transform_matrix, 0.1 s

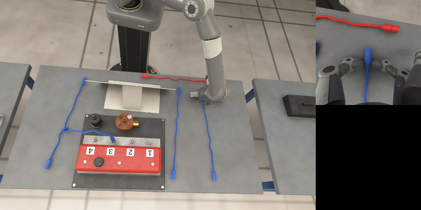R 319 526 7, -42 -4 -91, -23 97 7, 20, tips 0 -25 158, 30 125 157, 0 19 160, -30 124 157. Base. Camera 955 244 1055, -43 2 -90, -18 98 11
matrix: -0.877 -0.231 -0.422 0.319 -0.238 0.971 -0.036 0.526 0.418 0.069 -0.906 0.007; gripper: 0.020; thumb: 0.000 -0.025 0.158; index: 0.030 0.125 0.157; middle: 0.000 0.019 0.160; ring: -0.030 0.124 0.157
base: 0.000 0.000 0.000

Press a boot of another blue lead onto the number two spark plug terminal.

matrix: -0.876 -0.231 -0.423 0.319 -0.239 0.970 -0.035 0.526 0.419 0.070 -0.905 0.007; gripper: 0.013; thumb: 0.000 -0.022 0.158; middle: 0.000 0.014 0.160
